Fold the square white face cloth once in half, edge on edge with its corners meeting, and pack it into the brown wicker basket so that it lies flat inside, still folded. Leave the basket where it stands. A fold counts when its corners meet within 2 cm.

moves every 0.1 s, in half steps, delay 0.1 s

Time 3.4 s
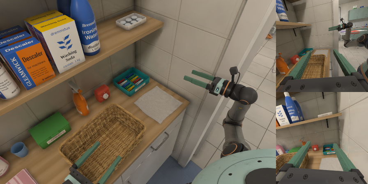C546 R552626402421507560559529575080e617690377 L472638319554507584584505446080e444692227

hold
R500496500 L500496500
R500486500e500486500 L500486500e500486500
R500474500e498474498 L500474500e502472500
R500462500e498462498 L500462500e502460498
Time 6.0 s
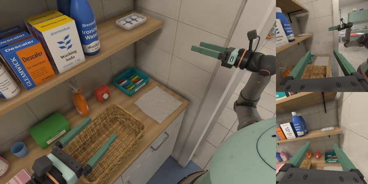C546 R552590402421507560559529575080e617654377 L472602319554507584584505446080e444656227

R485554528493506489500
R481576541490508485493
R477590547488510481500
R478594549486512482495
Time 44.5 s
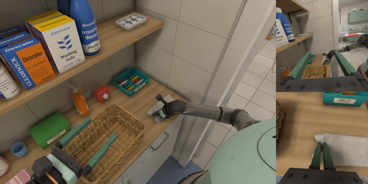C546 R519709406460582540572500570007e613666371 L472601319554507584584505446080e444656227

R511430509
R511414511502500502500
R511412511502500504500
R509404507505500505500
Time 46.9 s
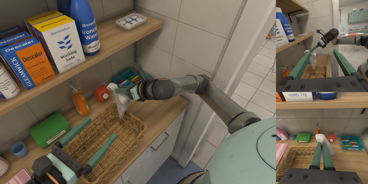C546 R474626376432553550564513575007e563628387 L472602319554507584584505446080e444656227

R496500497
hold
hold
hold
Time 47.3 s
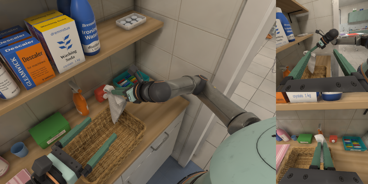C546 R472626374431552549564513576007e560628386 L472601319554507584584505446080e444656227

hold
hold
hold
hold
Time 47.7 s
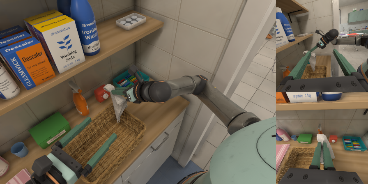C546 R472626374431552549564513576007e560628386 L472601319554507584584505446080e444656227

hold
hold
hold
hold
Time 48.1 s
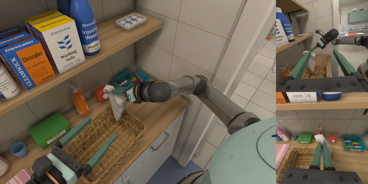C546 R472626374431552549564513576007e560628386 L472601319554507584584505446080e444656227

hold
hold
hold
hold
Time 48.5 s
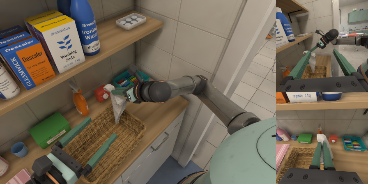C546 R472626374431552549564513576007e560628386 L472601319554507584584505446080e444656227

hold
hold
hold
hold
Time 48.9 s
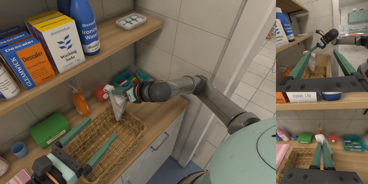C546 R472626374431552549564513576007e560628386 L472601319554507584584505446080e444656227

hold
hold
hold
hold
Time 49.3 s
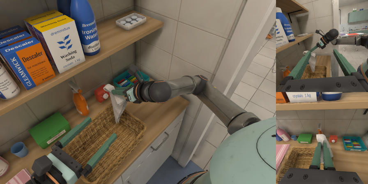C546 R472626374431552549564513576007e560628386 L472601319554507584584505446080e444656227

hold
hold
hold
hold
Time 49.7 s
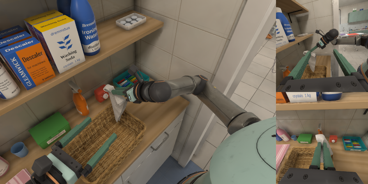C546 R472626374431552549564513576007e560628386 L472601319554507584584505446080e444656227

hold
hold
hold
hold
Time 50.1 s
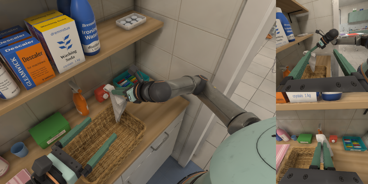C546 R472626374431552549564513576007e560628386 L472601319554507584584505446080e444656227

hold
hold
hold
hold
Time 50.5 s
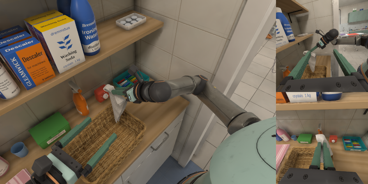C546 R472626374431552549564513576007e560628386 L472601319554507584584505446080e444656227

hold
hold
hold
hold
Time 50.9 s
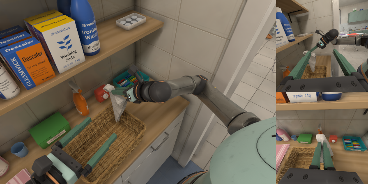C546 R472626374431552549564513576007e560628386 L472601319554507584584505446080e444656227

hold
R496512497496500498500
R493528493492498497500
R491552491487496493500
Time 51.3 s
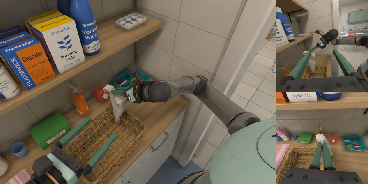C546 R471627374431553549564514575007e560629386 L472601319554507584584505446080e444656227

R493570493483496490500
R496584498480496488500
R500588504480496488500
R500590502479496490500
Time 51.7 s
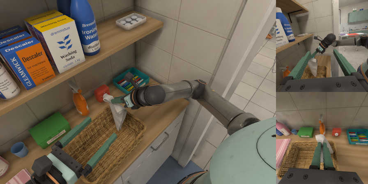C546 R470641373434563540563519575007e562635386 L472601319554507584584505446080e444656227

R493586495479496490500
R481578478479494490500
R470572465477492491500
R461566456479494490500
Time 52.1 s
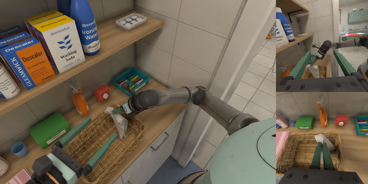C546 R468660371438573527562525574007e564644384 L472601319554507584584505446080e444656227

R458564451479494490500
R455562447481494492500
R456560449481494494500
R456558453483494494500
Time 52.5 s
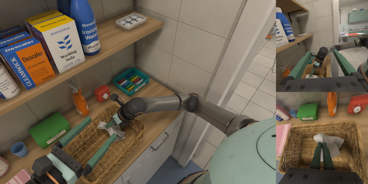C546 R459674361443581512561533572007e556649378 L472601319554507584584505446080e444656227

R458558455483494494500
R462556454483494496500
R465552460485494496500
R470552465487494495500
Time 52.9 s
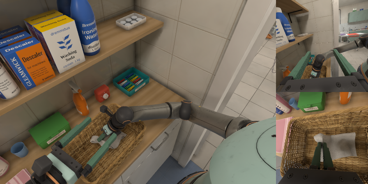C546 R450686350446584499560539570007e549653371 L472601319554507584584505446080e444656227

R474550471492496497500
R481548476
R486544484
R491532491
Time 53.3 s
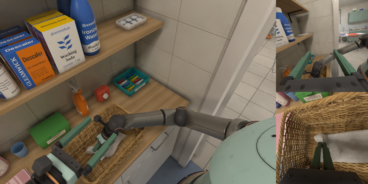C546 R445698343449586492559542569007e544656365 L472601319554507584584505446080e444656227

R495520495
R498510496
hold
hold
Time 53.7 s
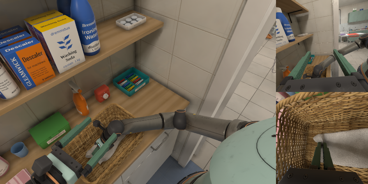C546 R443703342449585492559542569007e543658363 L472601319554507584584505446080e444656227

hold
R500500502500500500533
hold
hold
hold
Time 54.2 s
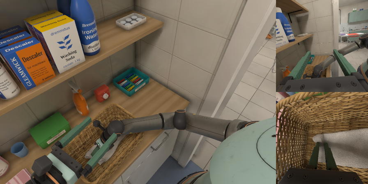C546 R443703342448585492559542569021e543658363 L472601319554507584584505446080e444656227

hold
hold
R502492502
R505478505502500500500
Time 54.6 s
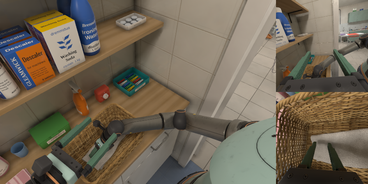C546 R443703342448585492558542569040e543658363 L472601319554507584584505446080e444656227

R512454513504502500500
R518430518506502499500
R525412521512504503500
R530406519519506504500
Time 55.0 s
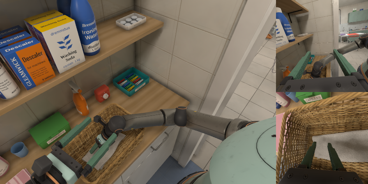C546 R446693345448586495559540570040e544655366 L472601319554507584584505446080e444656227

R536406516523508507500
R539408509528508513500
R541412507530510515503
R539416505530510513500
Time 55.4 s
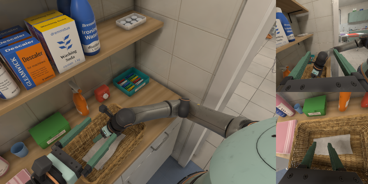C546 R453673348443581512560532573040e547648373 L472601319554507584584505446080e444656227

R533428504525508511500
R523450503517506508500e499468512
R512474503509504505500e501474510
R504490502504502502500
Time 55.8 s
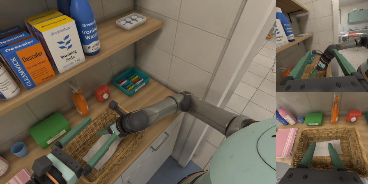C546 R460658349437572529562524574043e547641376 L472601319554507584584505446080e444656227

R500498500
hold
R500500500
R504498498500500500503
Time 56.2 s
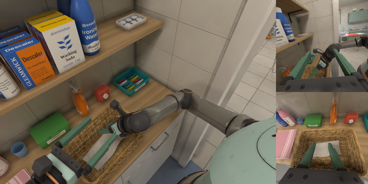C546 R461656349437571531563523574043e547639376 L472601319554507584584505446080e444656227

R510494497500500498500e500490504
R520488496501500494512e501472510
R533484492503500492500e504458514
R545478487503500490513e506446515
